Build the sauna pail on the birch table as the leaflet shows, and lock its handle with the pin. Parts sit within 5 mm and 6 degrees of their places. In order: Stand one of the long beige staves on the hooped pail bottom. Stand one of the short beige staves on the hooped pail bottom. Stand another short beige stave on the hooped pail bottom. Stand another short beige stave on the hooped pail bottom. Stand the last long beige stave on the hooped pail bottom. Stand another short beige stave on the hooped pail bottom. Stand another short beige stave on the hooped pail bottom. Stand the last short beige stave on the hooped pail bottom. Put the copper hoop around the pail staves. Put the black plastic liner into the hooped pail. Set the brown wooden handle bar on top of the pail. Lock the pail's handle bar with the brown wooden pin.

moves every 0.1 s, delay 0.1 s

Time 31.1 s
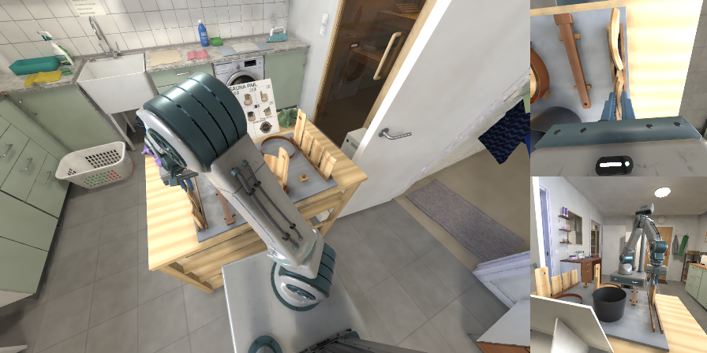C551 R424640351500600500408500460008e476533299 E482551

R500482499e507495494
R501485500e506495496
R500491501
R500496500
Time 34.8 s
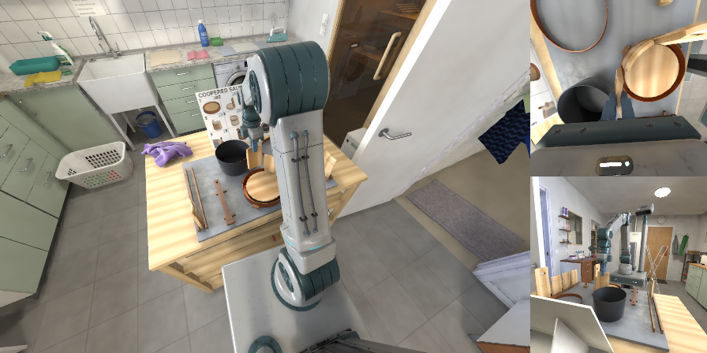C551 R486629393500600502540501408008e505529316 E482551

R503502496
R506505492
R506508493500500499500
R503510496
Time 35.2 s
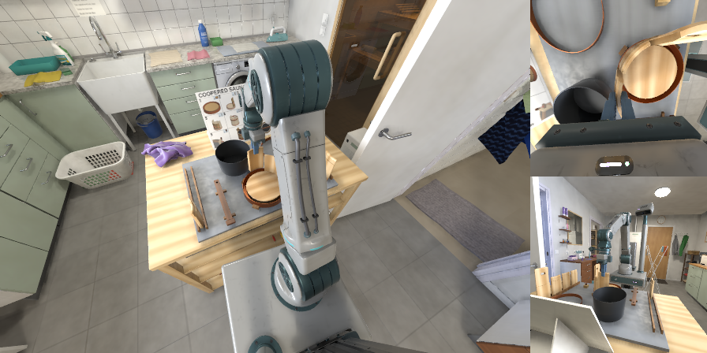C551 R488631391501600502540501408008e506528316 E482551

R501513498
R501513499e495504504
R501514500
R500515500
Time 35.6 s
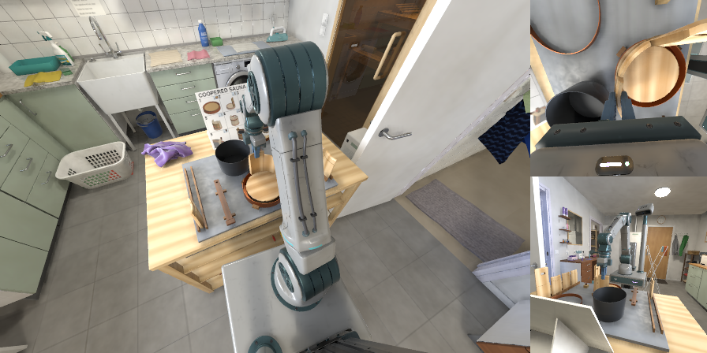C551 R488636390501600501540501408008e504529317 E482551

R500514500
R500512500
R500507500
hold
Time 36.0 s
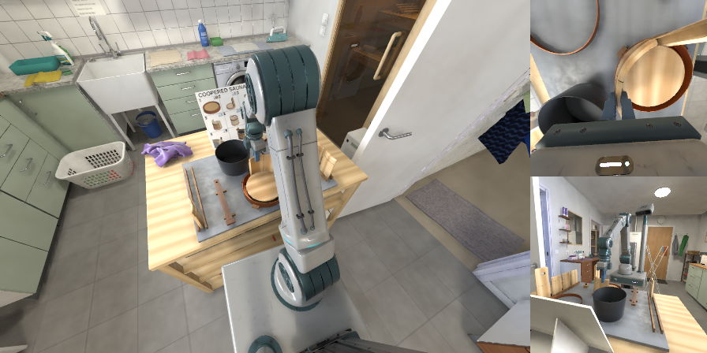C551 R488641391501600502540501408008e503531320 E482551

hold
R499503500500500500528
hold
hold
hold
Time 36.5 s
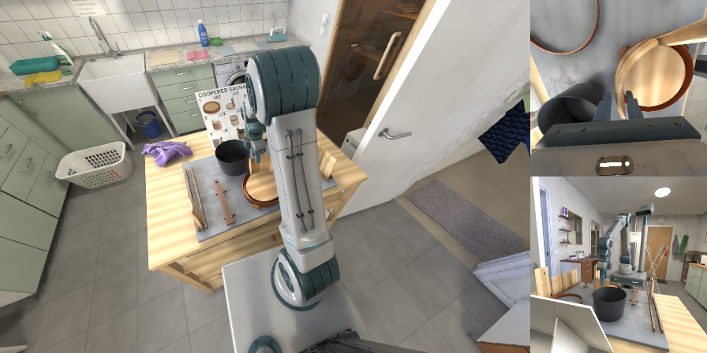C551 R488642390501600501540501408036e503531320 E482551

hold
hold
hold
R503486501500501500500
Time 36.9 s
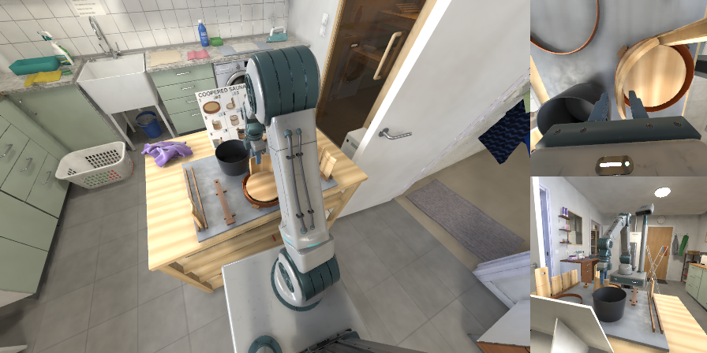C551 R488642390501600502540501408036e503531320 E482551

R506474504499504500500
R514473508499510502500
R521482513499515503500
R526490517499518503500
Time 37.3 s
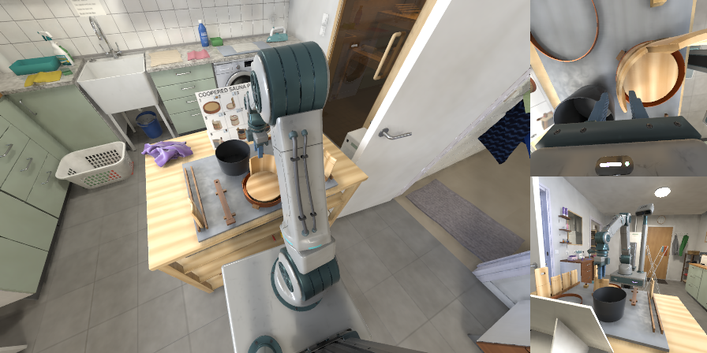C551 R495631395498600500525501403036e507529318 E482551

R526496517499519503500
R525499517500519503500
R525499517500518503500
R526499516500518503500
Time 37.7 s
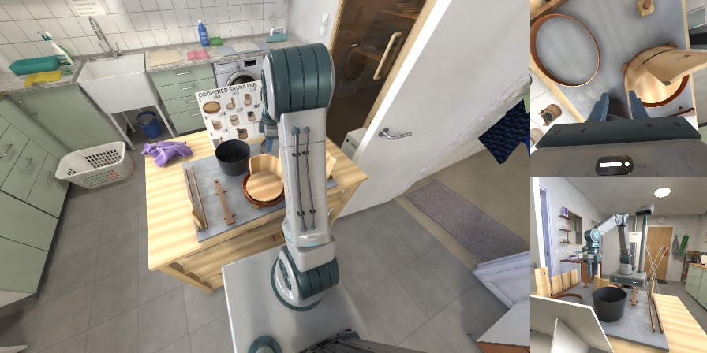C551 R505631401494600501500501400036e510531322 E482551

R526499517500519503500
R526499517501519503500
R525500517501518503500
R525500517501518503500
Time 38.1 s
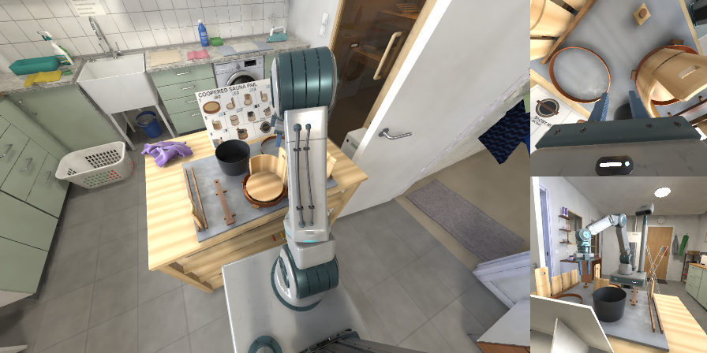C551 R516630408490599504473501404036e513533327 E482551

R526500517501518503500e504507512
R526500517501518503500
R526500518502519503500
R526500518502519503500
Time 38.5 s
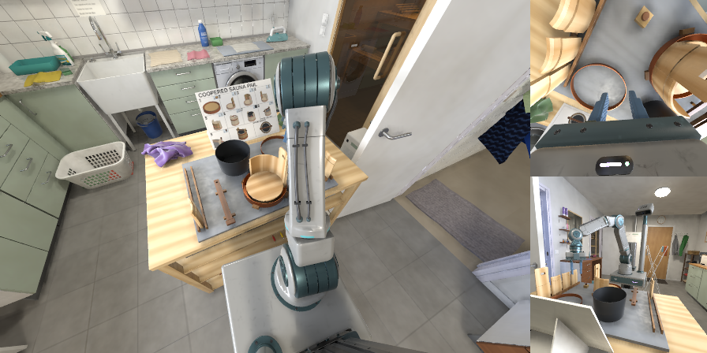C551 R527631415487599508448500415036e516536332 E482551

R526500517502518503500
R526500517502518502500
R527500518503519502500
R526500518503519502500
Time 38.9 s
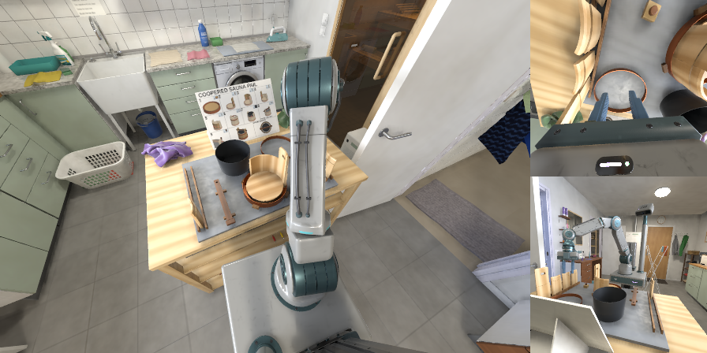C551 R538631422487598515427500432036e519540336 E482551

R526500518503518502500
R525502517503517501500
R523504515502516501500
R519506512502513501500
